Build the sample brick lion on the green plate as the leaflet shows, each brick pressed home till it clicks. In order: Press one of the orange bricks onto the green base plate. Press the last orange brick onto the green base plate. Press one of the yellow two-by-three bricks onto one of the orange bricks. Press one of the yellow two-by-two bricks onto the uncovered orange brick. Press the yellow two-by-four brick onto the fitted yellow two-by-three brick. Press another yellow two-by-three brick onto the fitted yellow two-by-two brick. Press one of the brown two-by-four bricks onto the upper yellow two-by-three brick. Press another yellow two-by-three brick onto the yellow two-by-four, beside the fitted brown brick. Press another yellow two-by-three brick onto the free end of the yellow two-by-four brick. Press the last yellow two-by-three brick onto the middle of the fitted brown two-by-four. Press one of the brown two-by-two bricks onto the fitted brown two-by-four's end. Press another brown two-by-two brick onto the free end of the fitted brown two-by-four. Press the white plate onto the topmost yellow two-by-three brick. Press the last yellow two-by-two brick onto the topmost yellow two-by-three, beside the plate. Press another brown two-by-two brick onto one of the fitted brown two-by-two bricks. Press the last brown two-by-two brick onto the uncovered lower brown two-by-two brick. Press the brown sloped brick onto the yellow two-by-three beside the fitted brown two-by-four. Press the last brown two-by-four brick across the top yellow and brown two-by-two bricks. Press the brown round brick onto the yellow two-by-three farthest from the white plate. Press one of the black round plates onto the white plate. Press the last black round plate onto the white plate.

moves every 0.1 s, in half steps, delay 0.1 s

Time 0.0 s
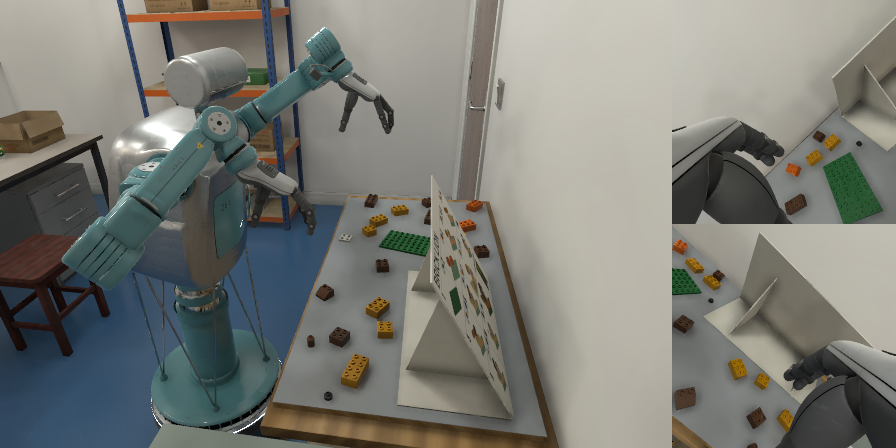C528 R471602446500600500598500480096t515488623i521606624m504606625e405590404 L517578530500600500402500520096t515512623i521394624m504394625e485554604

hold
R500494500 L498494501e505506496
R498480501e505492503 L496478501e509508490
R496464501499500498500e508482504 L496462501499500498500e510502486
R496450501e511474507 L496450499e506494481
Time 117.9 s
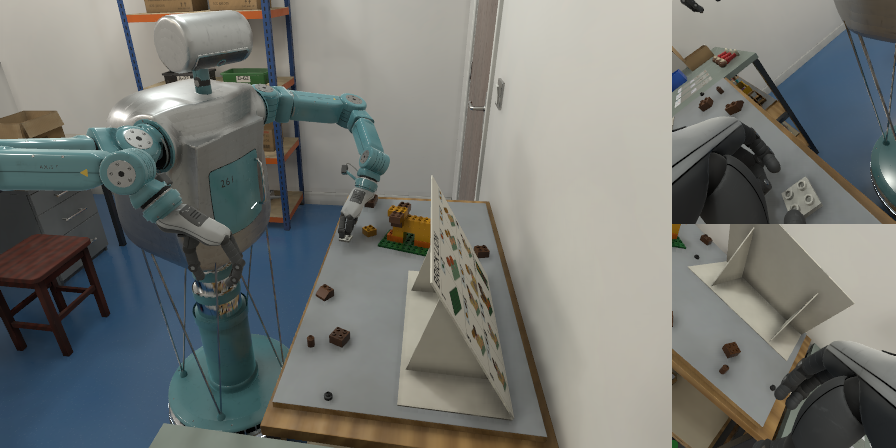C528 R445608412500600500598500481043t515518625i521576625m504576625e349554414 L504658531483598507537500593027t516482606i516424607m506456575e510590615

L499516498
hold
hold
Lt500498500i500502500
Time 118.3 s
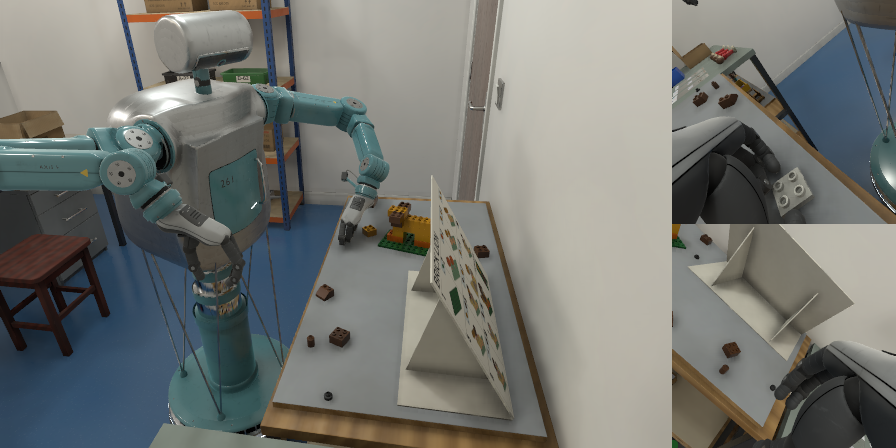C528 R445608412500600500598500481043t515518625i521576625m504576625e349554414 L503661531484598507537500593027t516482606i516424607m506456575e510591615

Lt501496500i501505500
Lt501496500
Lt501497500i501505500
Lt500498500i500504501
Li500504501
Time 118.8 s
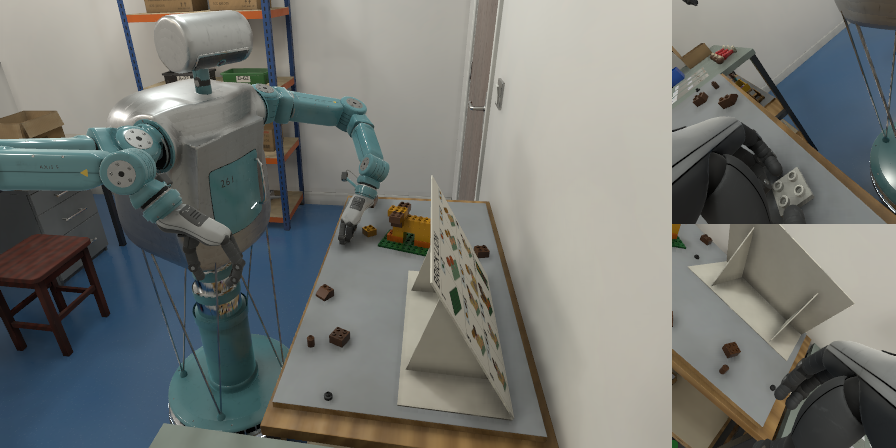C528 R445608412500600500598500481043t515518625i521576625m504576625e349554414 L503661531484598507537500593020t517478606i517430607m506456575e510591615

Lt499504500i500505500
Li501505500
Li501505500
Lt500501500i501505500
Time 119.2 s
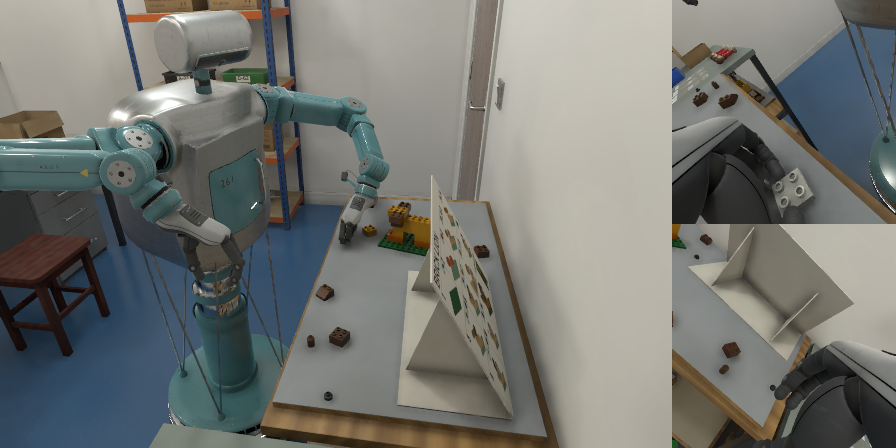C528 R445608412500600500598500481043t515518625i521576625m504576625e349554414 L504661531484598507537500593020t516481606i518435608m506456575e510591615

Li500505500
Li500505500
Lt500498500i500501499m500500499
Lt500495499i501503497m500500497
hold
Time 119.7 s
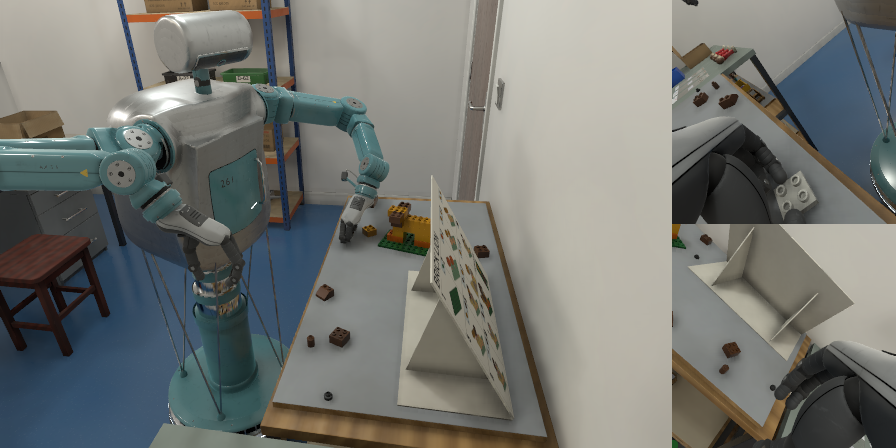C528 R445608412500600500598500481043t515518625i521576625m504576625e349554414 L504661531484598507537500593018t516481607i518438608m506456573e510590615

L500502500i501505497m500500497
L500498500m500500497e502492499
L504478500m500500497
L512456497m500500497
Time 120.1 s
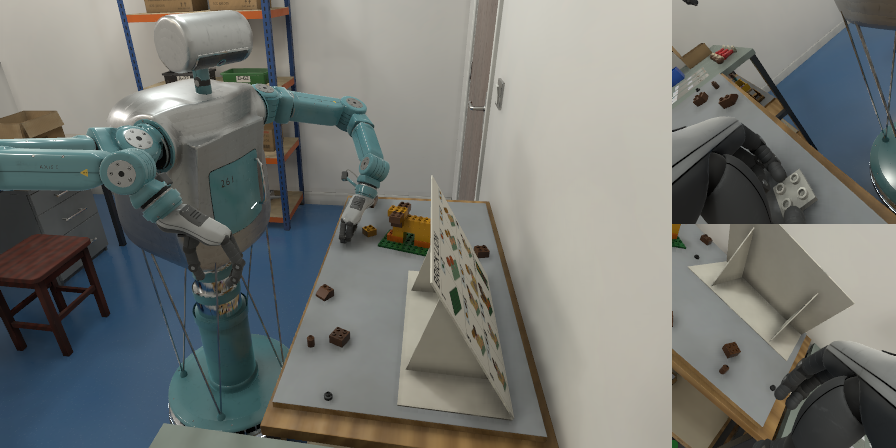C528 R445608412500600500598500481043t515518625i521576625m504576625e349554414 L504659531484598507537500593018t517479607i518437608m506456569e510589615

L529440498500502500500
L547432496500504500500m500500497
L565426494500506500500
L574424493500506500500m500500497
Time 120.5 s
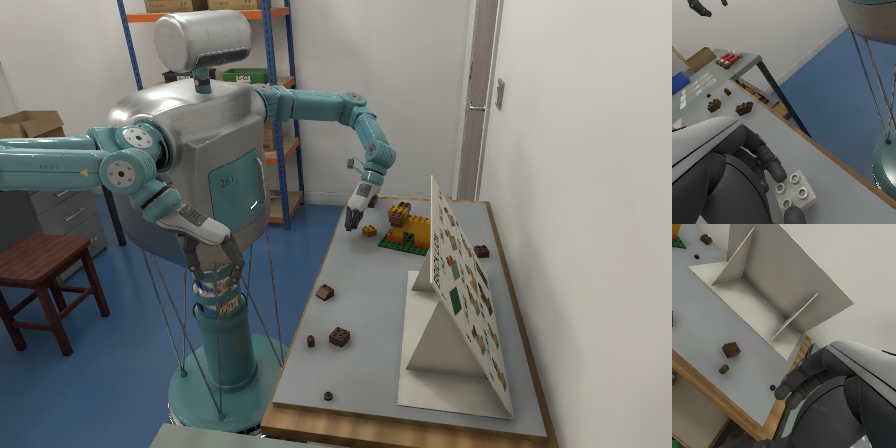C528 R445608412500600500598500481043t515518625i521576625m504576625e349554414 L511647530484598507539500592018t517479607i518437608m506456566e511584614

L575430495500506500500e518472469
L571438495500506500500m500499498e517474468
L565450494500506500500e514480467
L556466495
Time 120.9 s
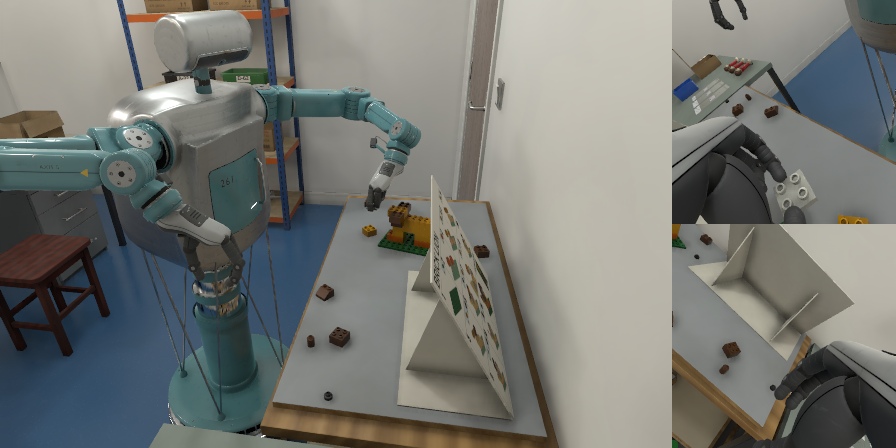C528 R445608412500600500598500481043t515518625i521576625m504576625e349554414 L527632529484598507543500590018t517479607i518437608m506455564e515579607

L540494496500502500500
L523516499
L510518501
hold
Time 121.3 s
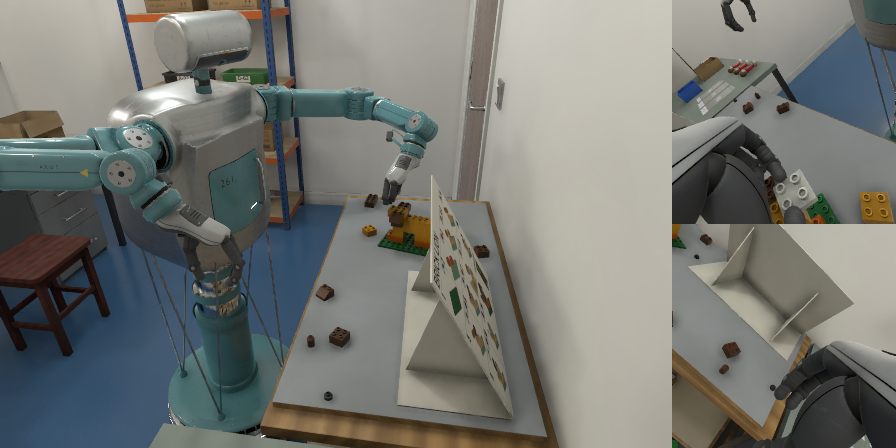C528 R445608412500600500598500481043t515518625i521576625m504576625e349554414 L534632528484598507544501590018t517479607i518437608m506455563e516580603

hold
hold
L500504496504502502500
L498508489506504506500
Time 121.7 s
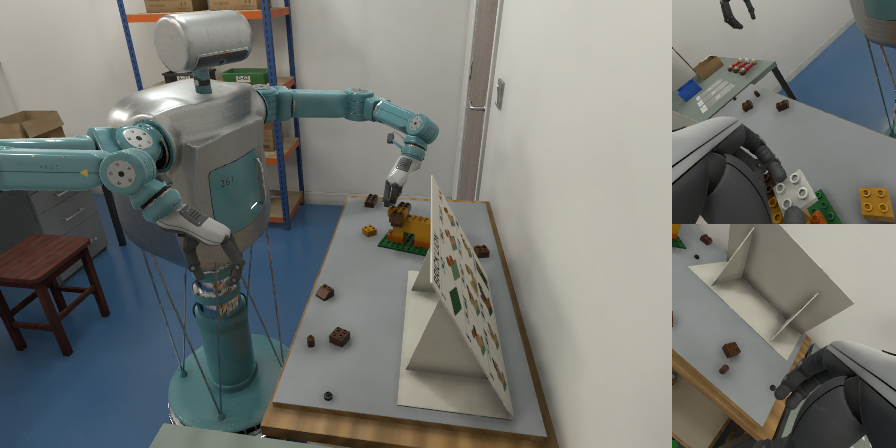C528 R445608412500600500598500481043t515518625i521576625m504576625e349554414 L534632528483598508545500590018t517479607i518437608m506455563e516580602

L499506491503504505500
hold
hold
hold
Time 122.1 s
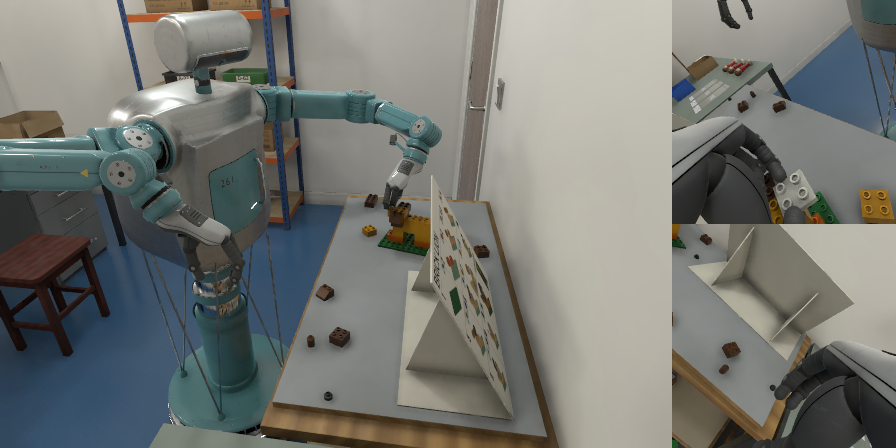C528 R445608412500600500598500481043t515518625i521576625m504576625e349554414 L534633527481598510546500589018t517479607i518437608m506455563e517580600

L500506500
L500510500
L500514500501500502500
L500514500502500503500
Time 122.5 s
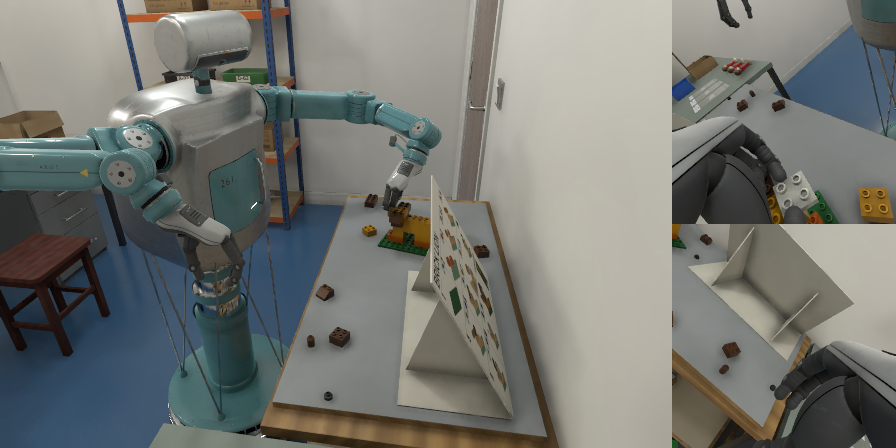C528 R445608412500600500598500481043t515518625i521576625m504576625e349554414 L534634527481598510546500589018t517479607i518437608m506455563e517581599

L500512500502500503500
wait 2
L500504500t498497498i501506498m500500499
L500502500i500504499
L500500500t499499500i500502500m501500500
Lt500501500i500499500m500500501
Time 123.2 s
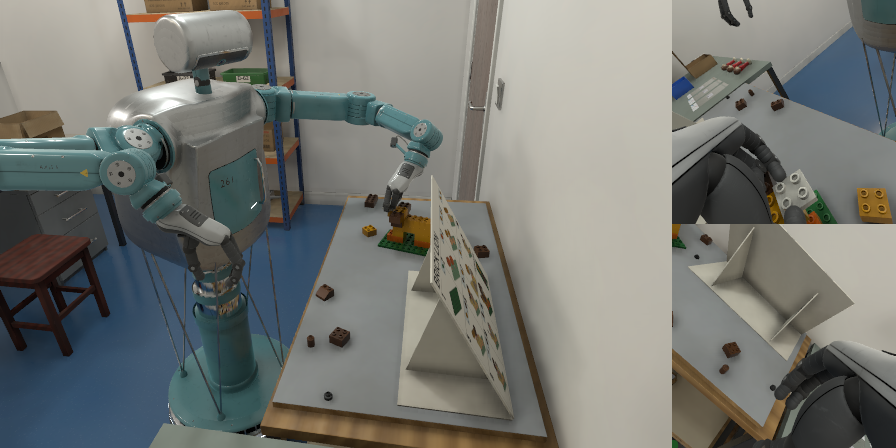C528 R445608412500600500598500481043t515518625i521576625m504576625e349554414 L534635527480597511546499589018t517479607i518437608m507455563e517582599

L500498500t500502500
L500494500t500503500i500498500
L500480500t500503500i500495500m500500501
L499466498t499504500i498490500m500501505
L499460498t500501500i499491500m500502507
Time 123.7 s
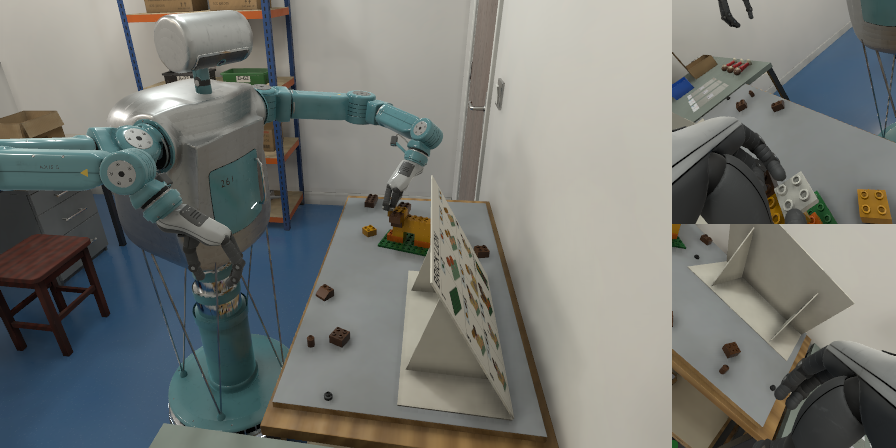C528 R445608412500600500598500481043t515518625i521576625m504576625e349554414 L534632527480597511546499589024t517482607i518433608m506455564e517580599

L500462500t500499500m500501507e501478502
L501476502t500497499m500500505
L501492502m500500503
L500500500m500500502
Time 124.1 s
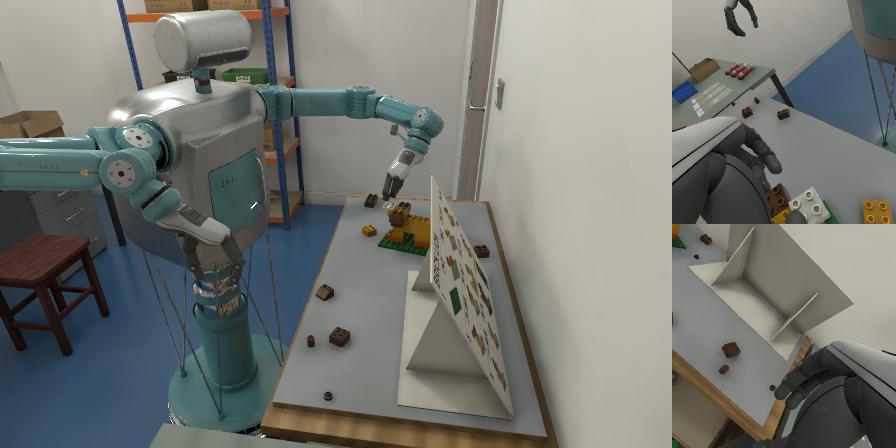C528 R445608412500600500598500481043t515518625i521576625m504576625e349554414 L534626527480597511546499589026t516482607i517426608m506456572e517577599

hold
hold
Lt501501504i499497505m500500505
L500500500t502509513i500487514m499495523
Lt501520517i502476516m498472544
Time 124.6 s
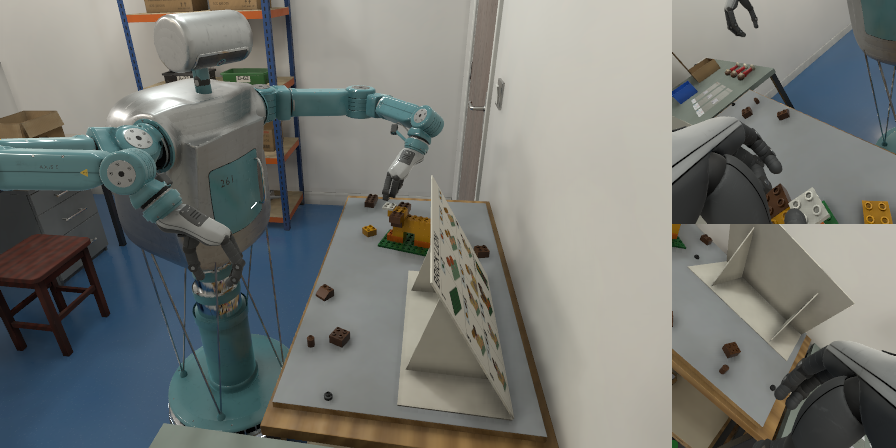C528 R445608412500600500598500481043t515518625i521576625m504576625e349554414 L534626527480597511546499589030t517483612i516420615m507457582e517577599

Lt497527512i504474509m497448543
Lt498522504i505484502m497449526
Lt498511499m501466508
Lt500504499m501482501
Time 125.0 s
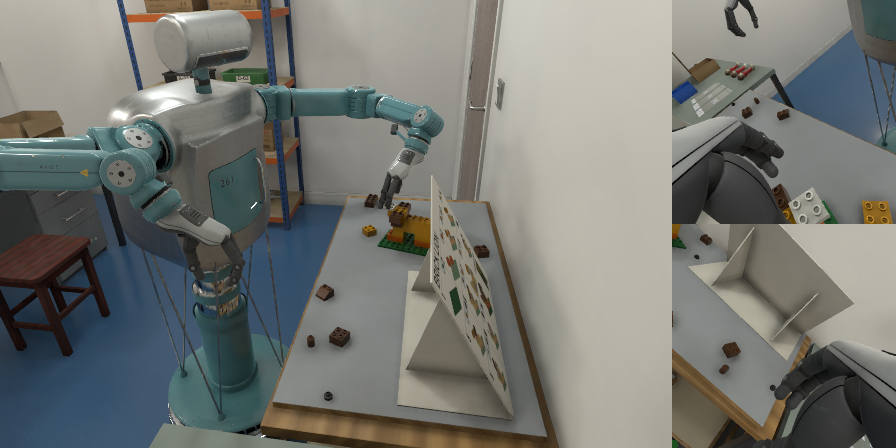C528 R445608412500600500598500481043t515518625i521576625m504576625e349554414 L534626527480597511546499589096t515511623i521394624m503400626e517577599

hold
hold
L493486507500502500500t500493501i500502501m500502499
L484476512499506498500t500489501i500508501m500508499
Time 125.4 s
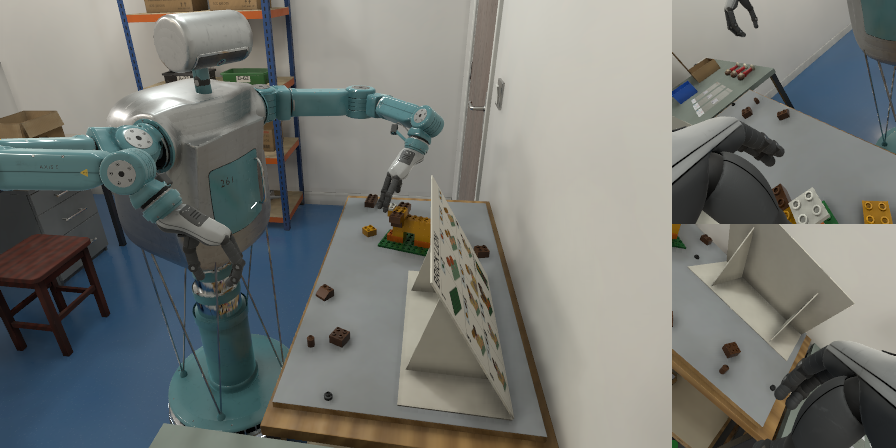C528 R445608412500600500598500481043t515518625i521576625m504576625e349554414 L534625528480597511547499589096t515510624i521395624m504395626e517577600

L478490517497516495500t500487501i500511501m500511500
L472514520495526492500t500488500i500512500m500512500
L469534525491536489500t499488500i500511500m500512500
L466542529490542488500t499488500i500511500m500512500
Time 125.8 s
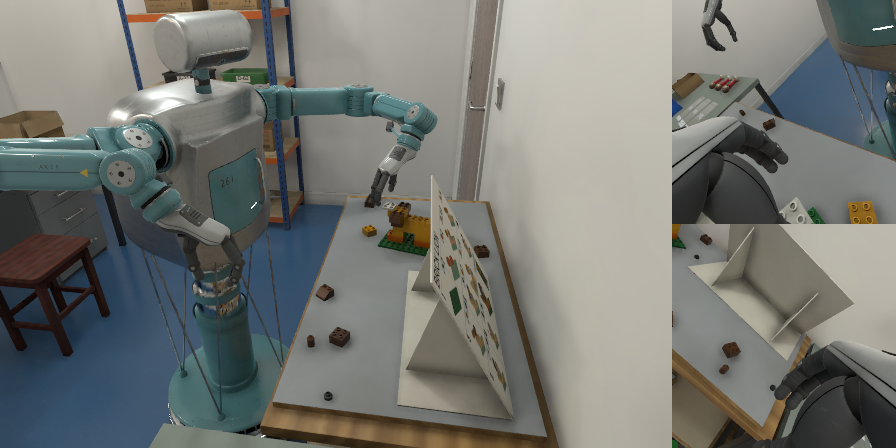C528 R445608412500600500598500481043t515518625i521576625m504576625e349554414 L528627532487599510562500579070t515494624i521410625m504409625e516578604

L465546530488544489500t500488500i500512500m500512500
L467548526486544490500t500495500i500511500m500511500e491514520
L474546522487540491500t500497500i500505500m500505500
L480540517490534492500t500498500i500503500m500504500
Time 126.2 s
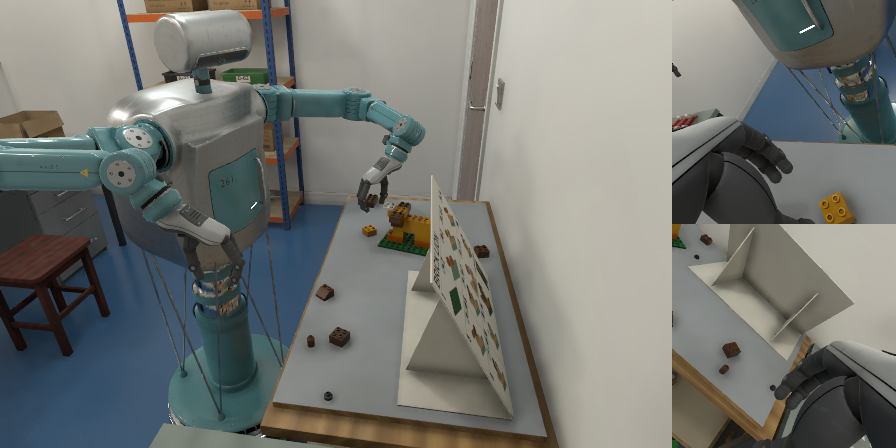C528 R445608412500600500598500481043t515518625i521576625m504576625e349554414 L521638538498600502585500553047t515485624i521423626m504422625e514581609

L488540510494520494500i500502500m500501500
L494538506496508498500t500499500m500502500
L497524502t500498500i500502500
Lt500499500i500500499
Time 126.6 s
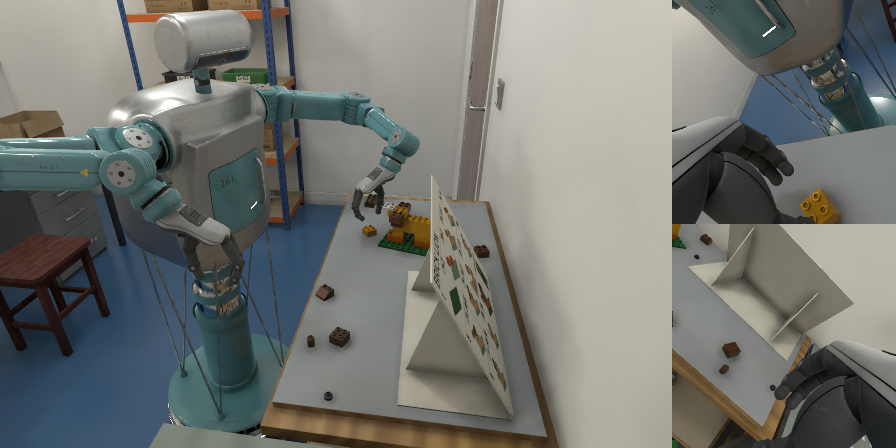C528 R445608412500600500598500481043t515518625i521576625m504576625e349554414 L520644539500600500588500547044t515483625i521425626m504424625e513585610

L500500500i500499500
Li500499500
L500502500
L502516499501502502500
L502530499
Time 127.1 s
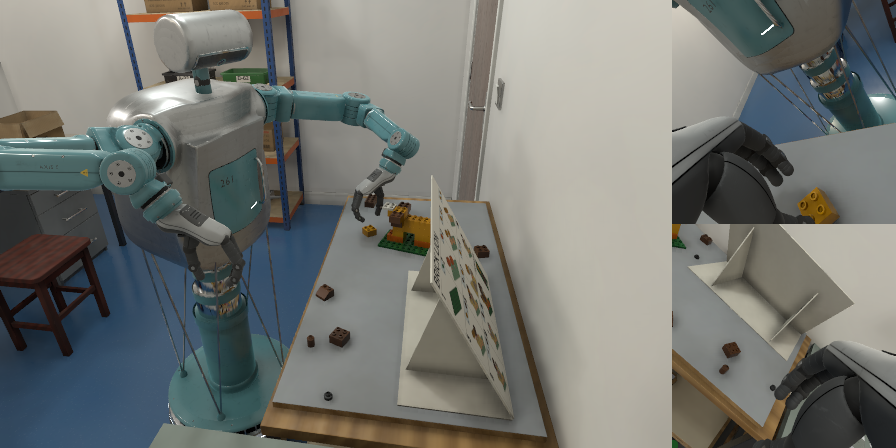C528 R445608412500600500598500481043t515518625i521576625m504576625e349554414 L520645539500600500588500547043t515482625i521424625m504424625e513585609

L502536499
L499536498
L499532498
L500526500t500497500i500503500m500503500
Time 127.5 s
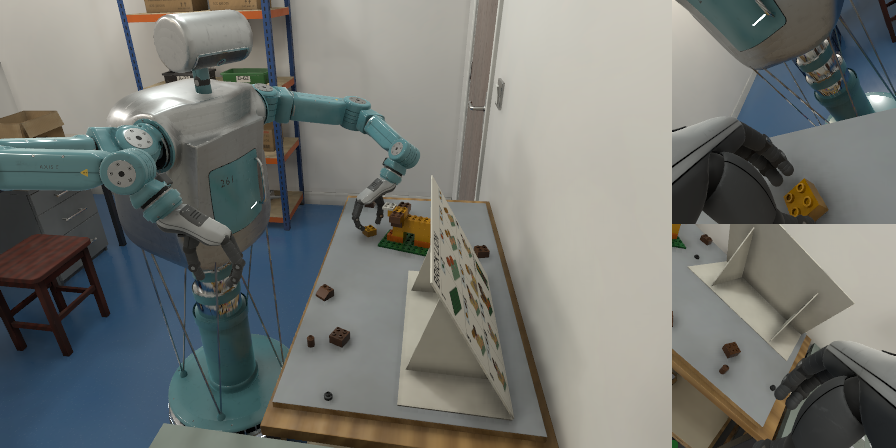C528 R445608412500600500598500481043t515518625i521576625m504576625e349554414 L520653538499600500588500547043t515482625i521424625m504424625e513589607

L501516502t500495500i500505500m500505500
L500508500t500495500i500505500m500505500
Lt500495500i500505500m500505500
Lt500496500i500505500m500505500
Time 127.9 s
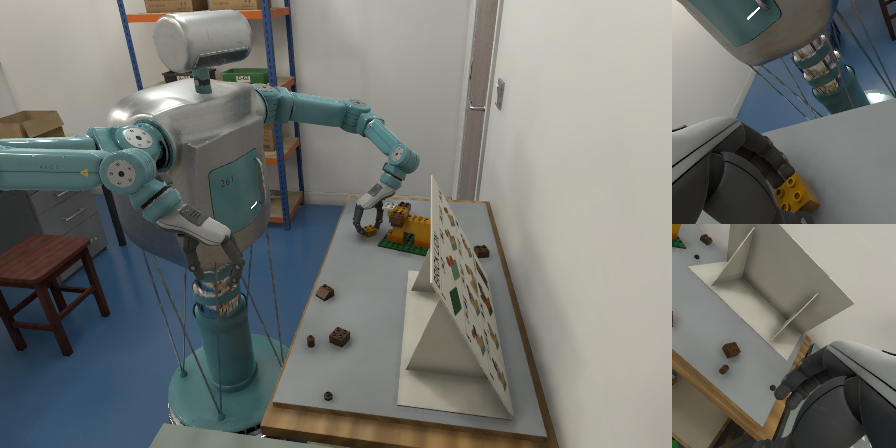C528 R445608412500600500598500481043t515518625i521576625m504576625e349554414 L520655538500600500588500547033t515477625i521430625m504430625e513590607

Lt500495500i500505500m500505500
L500496500t500500499i500505500m500501500
L500476500t500492498i500504499m500502499
L499454498500496500500t501483496i500509497m500505498e504474509
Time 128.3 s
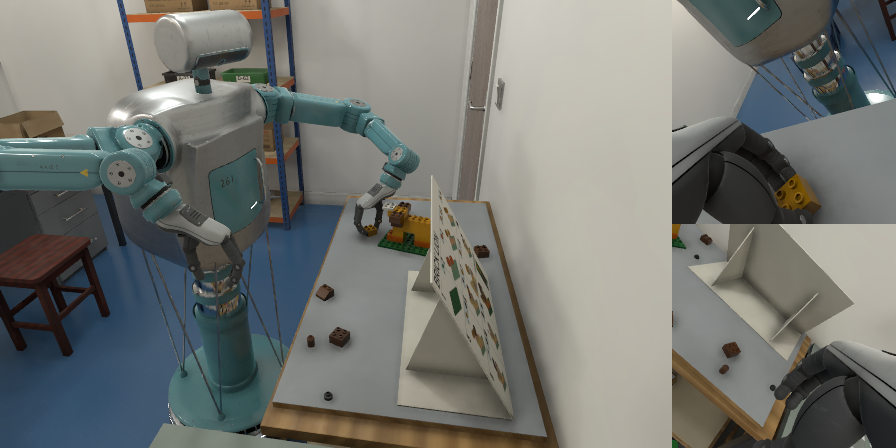C528 R445608412500600500598500481043t515518625i521576625m504576625e349554414 L520651538500600500588500547028t515476624i521433626m504433625e513589607

L500432496500486500500t502476493i499512495m500507497
L499418491500474500500i499513496
L500404488500466500500i499514496m500508497
L504398483500462500500
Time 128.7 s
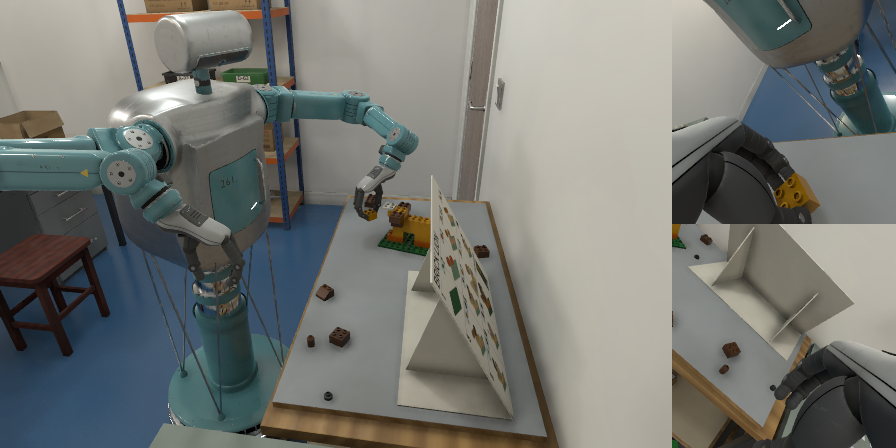C528 R445608412500600500598500481043t515518625i521576625m504576625e349554414 L520633536500600500577500564026t515474624i521433625m504433625e513582612

L520402475498462501500e499458510
L542416469498462501500
L564446466498464501500
L574480467500468500500
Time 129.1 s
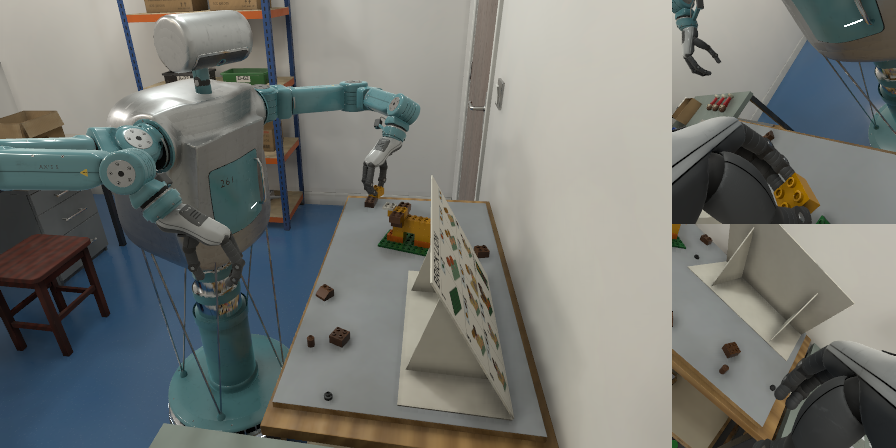C528 R445608412500600500598500481043t515518625i521576625m504576625e349554414 L528619531500600499559501580026t515474624i521433625m504433625e514575611

L571506471500472500500
L559520477499476498500
L536530486499484498500
L517534494
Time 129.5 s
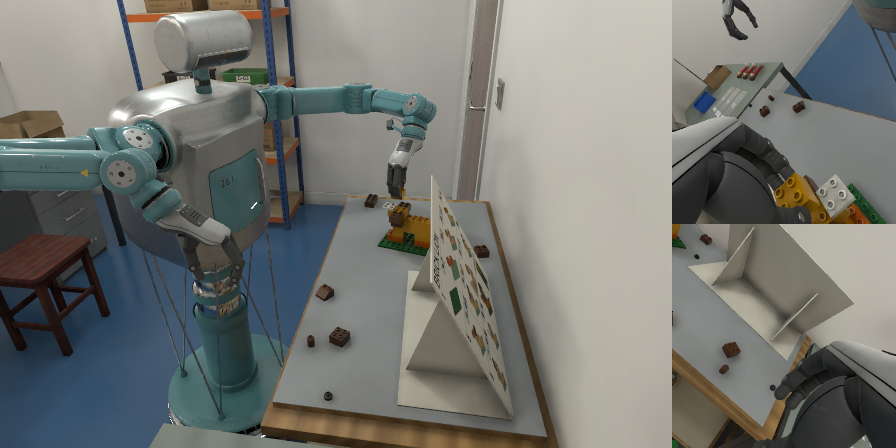C528 R445608412500600500598500481043t515518625i521576625m504576625e349554414 L540622526500600499545501589026t515474624i521433625m504433625e516576605

L506524498
hold
hold
hold
L499506498e502496496
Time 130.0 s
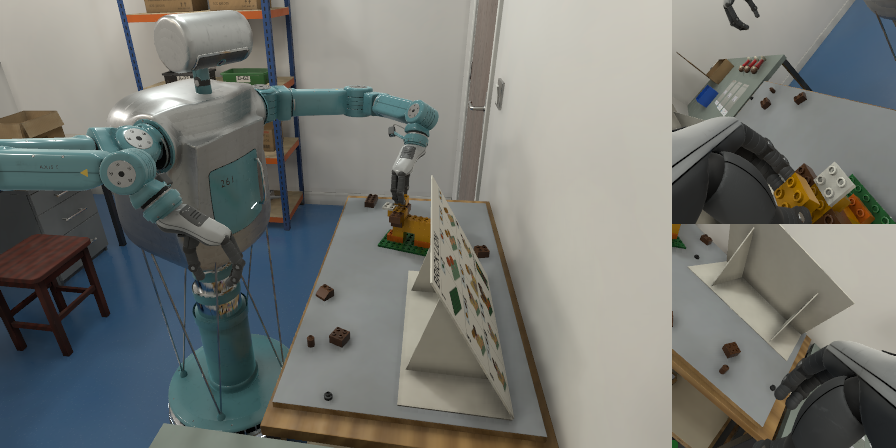C528 R445608412500600500598500481043t515518625i521576625m504576625e349554414 L541625525500600499544501590026t515474624i521433625m504433625e516578605

L498512497499502503500e503496493
L496514498e501504497
L496514500498502501500
L497510502
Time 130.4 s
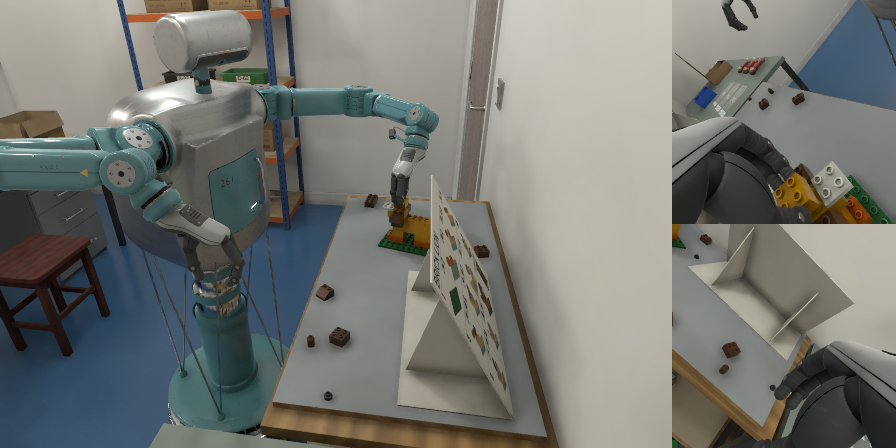C528 R445608412500600500598500481043t515518625i521576625m504576625e349554414 L541627525499600499545502589026t515474624i521433625m504433625e516578605

hold
hold
hold
L501498502
hold
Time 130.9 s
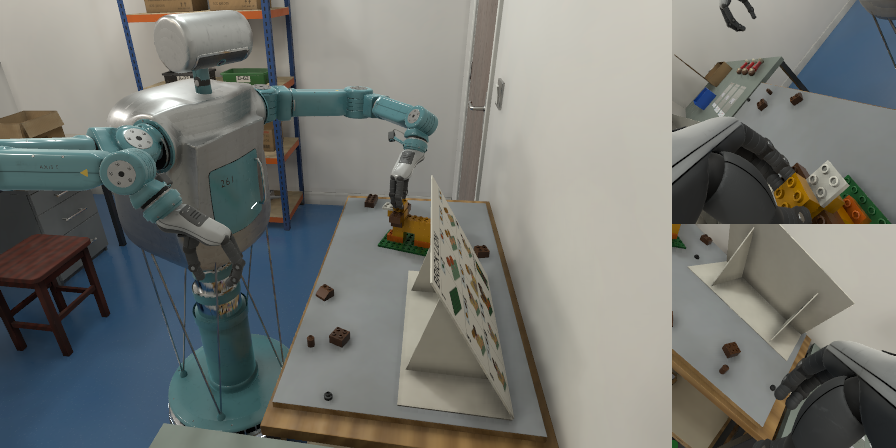C528 R445608412500600500598500481043t515518625i521576625m504576625e349554414 L540628525499600498546502589026t515474624i521433625m504433625e516578605

hold
L502500499
hold
L500500500
hold
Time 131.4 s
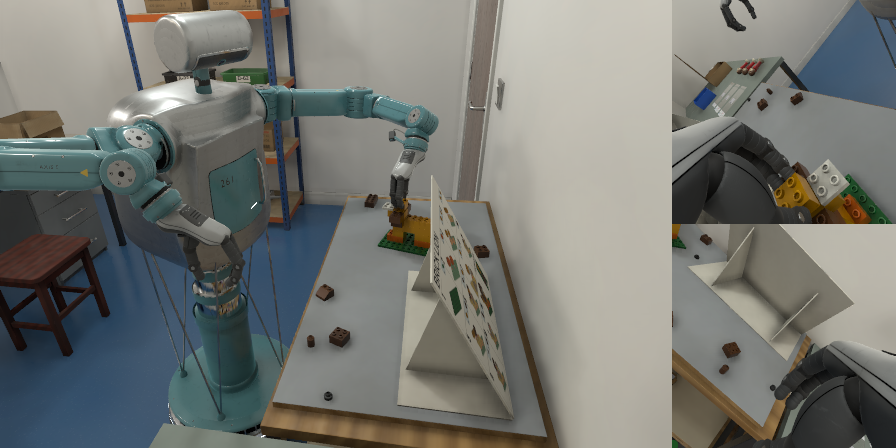C528 R445608412500600500598500481043t515518625i521576625m504576625e349554414 L541628525499600498546502589026t515474624i521433625m504433625e516578605

hold
L498504501
L498508501
L498512501
L500512500
L498516501
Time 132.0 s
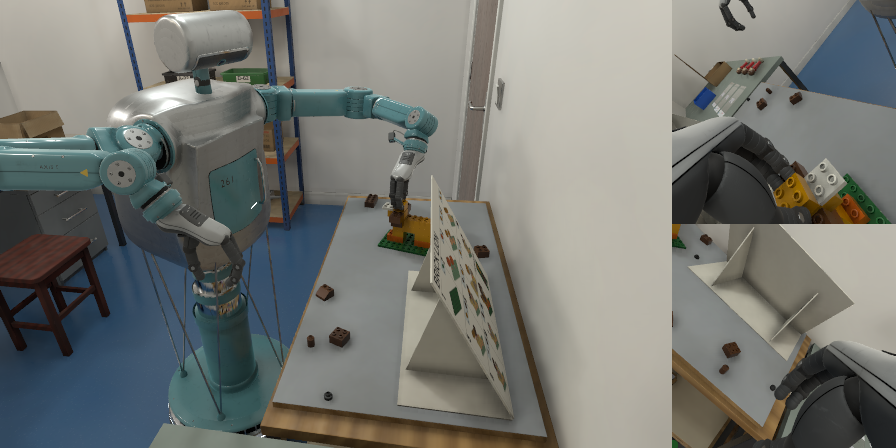C528 R445608412500600500598500481043t515518625i521576625m504576625e349554414 L540629525499600498546502589026t515474624i521433625m504433625e516579605

L498518501
L500516500
hold
hold
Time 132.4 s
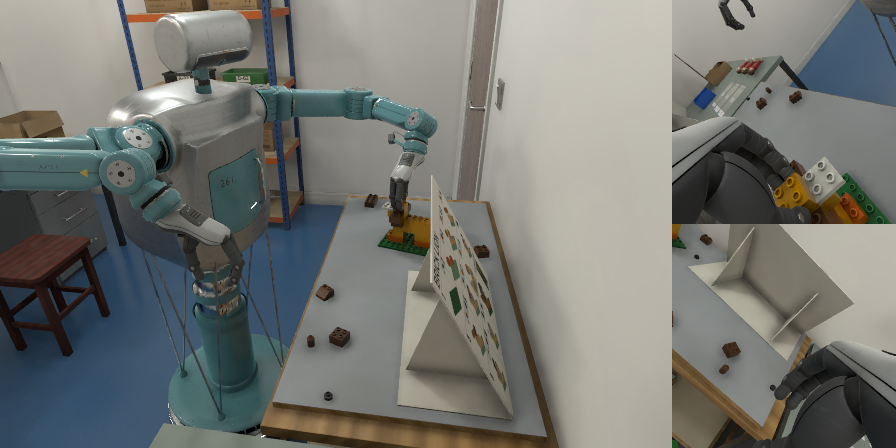C528 R444608412500600500598500481043t515518625i521576625m504576625e349554414 L540630525499600498545502589026t515474624i521433625m504433625e516579605

L498508501
L498502501t501484496i500511497m501506498
L498500501t500494499i500504499m500502499
L498498501t500501500i500499500m500499500
Lt500501500i500499500
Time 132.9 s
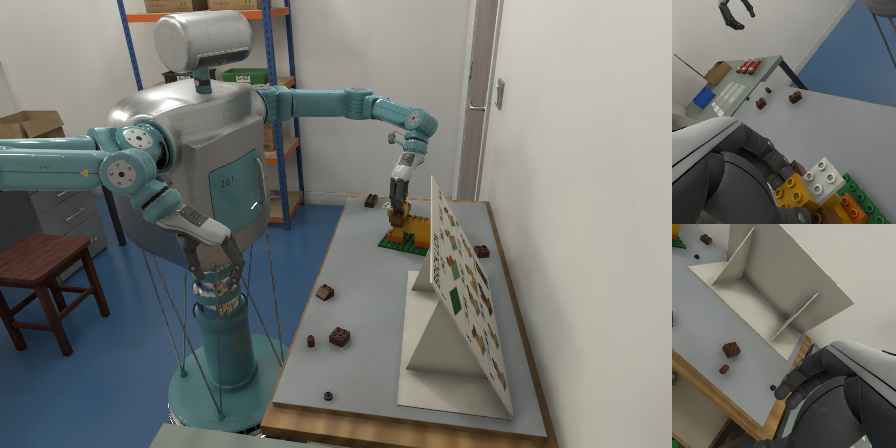C528 R445608412500600500598500481043t515518625i521576625m504576625e349554414 L540629525499600498546502589028t515475624i521433625m504432625e516579605

L501492502t500502500i500498500m500499500
L506476510500498500500t500502500i500498500m500498500
L512460523500492500500i500498500
L524462544502480499500t500505500i500495500m500494500
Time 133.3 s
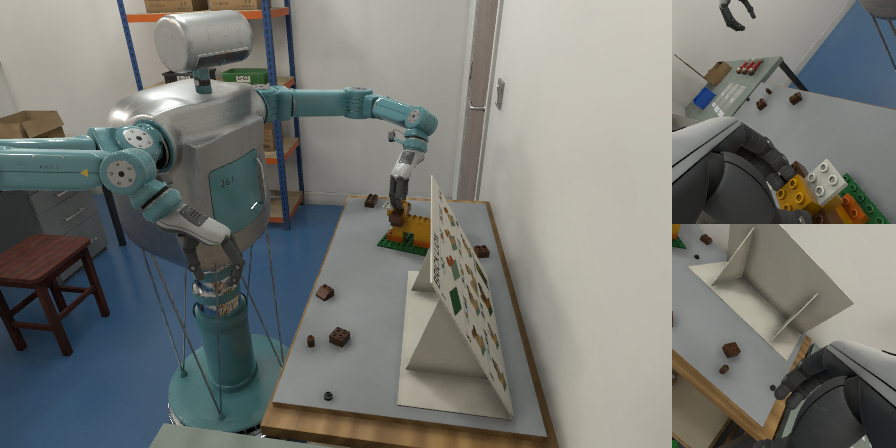C528 R445608412500600500598500481043t515518625i521576625m504576625e349554414 L541626527499600498544502590033t515477624i521430625m504430625e515578607

L536474567502466499500i500495500
L547486588500454500500e469484570
L555492600500448500500t501502500e460484575
L556496606502444499500
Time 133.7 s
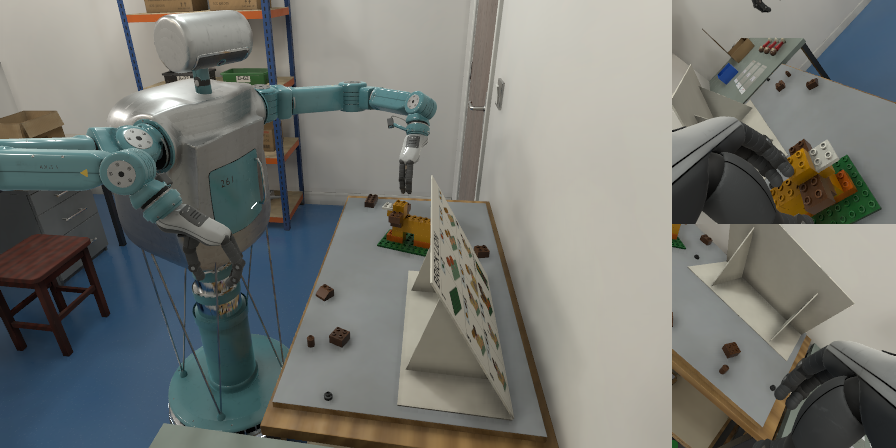C528 R445608412500600500598500481043t515518625i521576625m504576625e349554414 L551621545500600499514501599042t515482624i521425625m504424625e509574621

L556498606502446499500
L554498599502450499500
L547498588503456501500
L540498574501468502500
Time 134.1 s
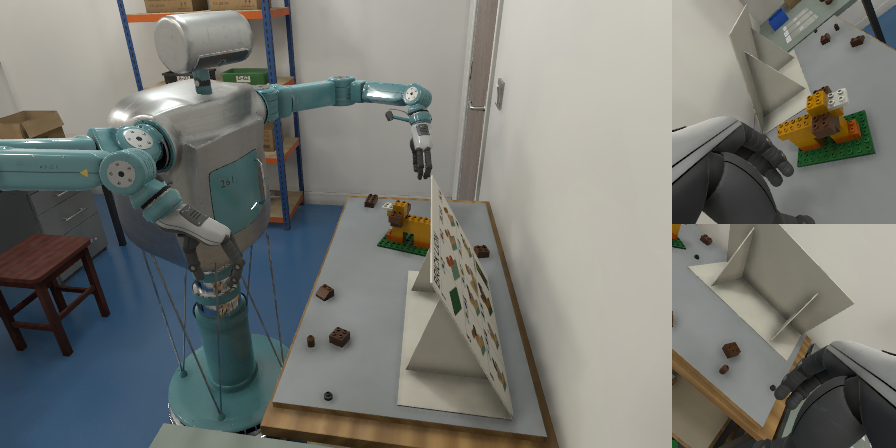C528 R445608412500600500598500481043t515518625i521576625m504576625e349554414 L561620564500600500480500598043t515482624i521425625m504424625e502574631

L533498559500482500500
L519500533502492499500
hold
L500500500
